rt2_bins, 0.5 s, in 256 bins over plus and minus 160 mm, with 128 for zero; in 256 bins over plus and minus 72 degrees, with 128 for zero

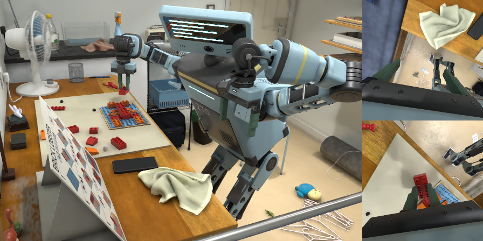R 317 -414 85, 0 0 -100, -70 71 0, 25. L 333 384 227, 0 0 -100, 0 -100 0, 110. Base. Camera 973 1022 645, -52 -74 -42, -83 55 5

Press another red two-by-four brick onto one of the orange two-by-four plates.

0 153 212 139 128 128 160 255 128 128 128 128 128 128 0 128 128 128
